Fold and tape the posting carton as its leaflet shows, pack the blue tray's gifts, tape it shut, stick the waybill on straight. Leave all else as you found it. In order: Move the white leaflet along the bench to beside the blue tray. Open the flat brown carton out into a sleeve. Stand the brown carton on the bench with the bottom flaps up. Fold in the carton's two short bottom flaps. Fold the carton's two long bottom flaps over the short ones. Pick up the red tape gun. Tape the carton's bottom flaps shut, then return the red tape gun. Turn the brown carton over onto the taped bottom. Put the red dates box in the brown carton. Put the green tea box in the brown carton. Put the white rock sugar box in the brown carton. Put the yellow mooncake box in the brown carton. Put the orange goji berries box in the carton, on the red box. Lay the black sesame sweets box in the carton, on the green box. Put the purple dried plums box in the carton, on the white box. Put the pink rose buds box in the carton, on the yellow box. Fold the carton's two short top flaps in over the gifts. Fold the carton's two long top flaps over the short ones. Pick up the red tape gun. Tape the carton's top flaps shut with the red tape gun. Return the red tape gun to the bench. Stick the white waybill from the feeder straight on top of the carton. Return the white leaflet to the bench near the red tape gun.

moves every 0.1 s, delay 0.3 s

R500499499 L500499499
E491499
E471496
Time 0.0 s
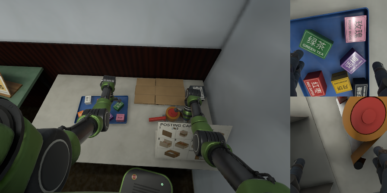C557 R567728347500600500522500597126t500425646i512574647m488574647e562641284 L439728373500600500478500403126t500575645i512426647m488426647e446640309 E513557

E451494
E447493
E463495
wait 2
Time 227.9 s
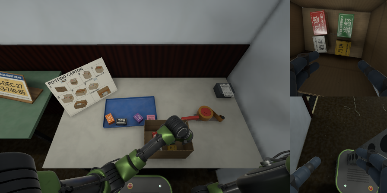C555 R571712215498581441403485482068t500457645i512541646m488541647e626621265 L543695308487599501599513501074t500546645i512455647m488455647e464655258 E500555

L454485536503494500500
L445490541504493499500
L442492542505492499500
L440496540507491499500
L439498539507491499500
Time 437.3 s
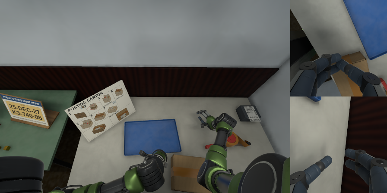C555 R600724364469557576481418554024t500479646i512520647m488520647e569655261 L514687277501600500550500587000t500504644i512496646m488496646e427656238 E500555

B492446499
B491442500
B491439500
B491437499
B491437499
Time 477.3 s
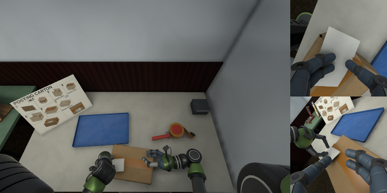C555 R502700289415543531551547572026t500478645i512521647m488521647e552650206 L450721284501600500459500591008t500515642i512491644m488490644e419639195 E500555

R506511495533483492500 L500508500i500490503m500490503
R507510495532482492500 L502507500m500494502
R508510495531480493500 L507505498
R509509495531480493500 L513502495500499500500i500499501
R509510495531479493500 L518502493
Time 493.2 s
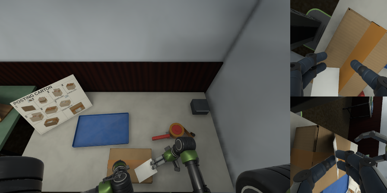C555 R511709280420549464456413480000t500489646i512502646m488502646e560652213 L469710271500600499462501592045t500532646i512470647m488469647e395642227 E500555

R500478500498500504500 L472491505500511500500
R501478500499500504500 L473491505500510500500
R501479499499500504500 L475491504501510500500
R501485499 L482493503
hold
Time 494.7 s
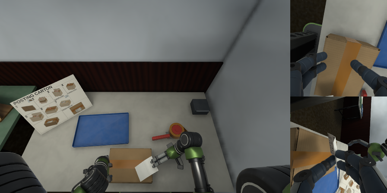C555 R512695281417541462463409483000t500489646i512502646m488502646e558653213 L452704274500600500483500599045t500532646i512470647m488469647e403629191 E500555

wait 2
R498501500495505501500 L499499500
R495502500490510501500 L497499500
R491503500484516502500 L495500500
R489503499480519502500 L494500500
R488503498477521503500 L494500500
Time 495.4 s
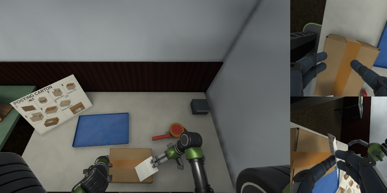C555 R511695280415539464463408487000t500489646i512502646m488502646e557652213 L452704274500600500483500599045t500532646i512470647m488469647e404629190 E500555

R488502497476521503500 L495500500
R488502497476521503500 L495500500
R488501497476520503500 L495500500
R488501497475519502500 L494499500
R489501496474519502500 L495499500
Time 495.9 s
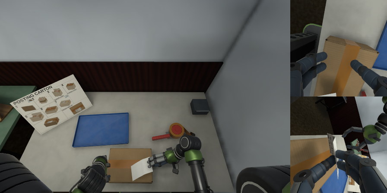C555 R506696280406527480469409528000t500489646i512502646m488502646e557652211 L449704274500600500483500599045t500532646i512470647m488469647e412627183 E500555

R490500496474518502500
R491500496474518502500
R491500496473517502500 L499500500
R492500495473516502500
R493501495472516502500
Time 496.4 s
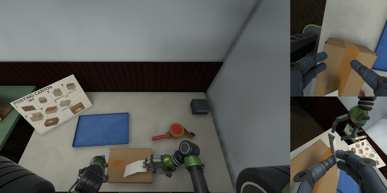C555 R501696279402520499484425564000t500489646i512502646m488502646e557651208 L447704274500600500483500599045t500532646i512470647m488469647e420627179 E500555

R493501495472515501500
R494501496472515501500
R494500496472514501500
R495500497471514502500
R495500496471513502500
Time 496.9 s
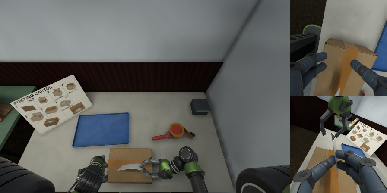C555 R497696278403521515505459591000t500489646i512502646m488502646e559649204 L446704274500600500483500599045t500532646i512470647m488469647e421627179 E500555

R496501497471512502500
R496501497471512502500
R496501498470511503500
R496501498470511503500t500508496m500492496
R496501498470510503500
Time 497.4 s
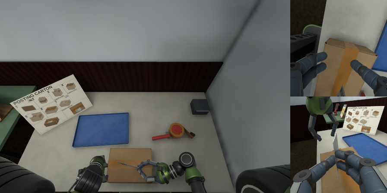C555 R494697276407529524526502597000t500489646i512502646m488502646e561647201 L446704274500600500483500599045t500532646i512470647m488469647e421627179 E500555

R496501498470509503500
R496501499470508504500
R496501500469508505500
R495501500469507505500
R495500500469506505500
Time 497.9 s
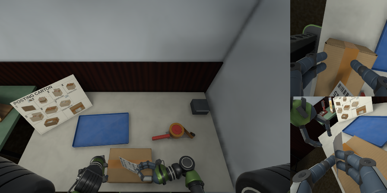C555 R493697275410537524540545580000t500488646i512501645m488501645e563646200 L446704274500600500483500599045t500532646i512470647m488469647e421627179 E500555

R494501500469504505500
R494501499469504506500
R493501499469503506500
R493500499470502506500
R494500500474501505500
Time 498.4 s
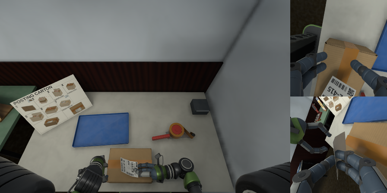C555 R490698274409540513541582540000t500488646i512501645m488501645e566647202 L446704274500600500483500599045t500532646i512470647m488469647e421627179 E500555

R495500499479500505500
R497500500487500503500
hold
hold
hold
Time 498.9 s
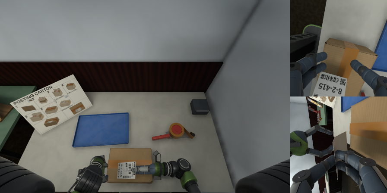C555 R487698274406535500535593505000t500488646i512501645m488501645e568649205 L446704274500600500483500599045t500532646i512470647m488469647e421627179 E500555

R500502514 L501501514
R500503529500500501500 L501502529
R500504540 L501502540
R500505543 L502502542
R500506542 L502502540
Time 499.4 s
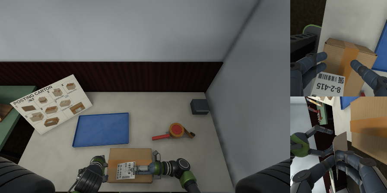C555 R487698276406534498534594500000t500488646i512501645m488501645e566650209 L447704277500600500483500599045t500531646i512470647m488469647e427630181 E500555

R499508537500500501500 L501502536
R499512527 L500501527
R499518516500500501500 L500500516
R500522507 L500500507
R501523502500500498500
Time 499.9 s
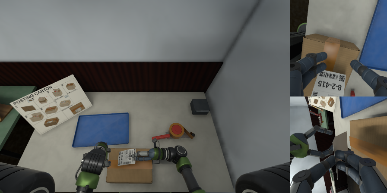C555 R486701292406533498533595500000t500488646i512501645m488501645e560655221 L447705292500600500483500599045t500532646i512470647m488469647e436640190 E500555

R502522500500500496500
R502520499500501494500
R503518499500500491500
R503516499500500489500
R504514500500500487500
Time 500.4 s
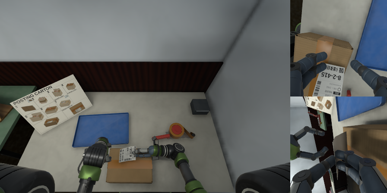C555 R486710296406533498533594500000t500488646i512501645m488501645e558657230 L447705297500600500483500599045t500532646i512470647m488469647e438643194 E500555

R505513500500500486500
R506512500500500485500
R506511499500500485500
R505511499500500485500
R505509500500500486500
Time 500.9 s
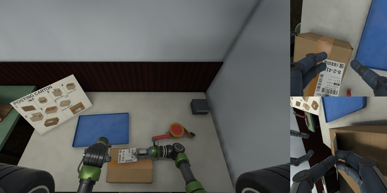C555 R488718296414550498550586500000t500488646i512501645m488501645e558656227 L447705297500600500483500599045t500532646i512470647m488469647e438643194 E500555

R504506500500500490500
hold
hold
hold
hold
